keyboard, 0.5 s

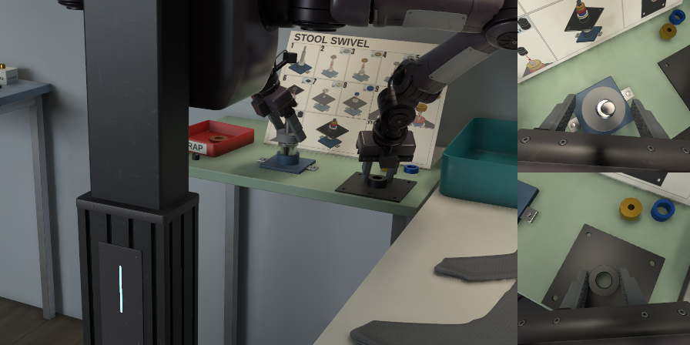R 267 535 1593, -4 85 52, 100 -1 8, 42. L 83 478 1730, 45 85 26, 51 0 -86, 77. Base. Camera 560, 1 32 95, 100 -3 0

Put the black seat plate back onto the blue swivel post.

R> a10 r63 w7 x10 L> a9 r16 s1
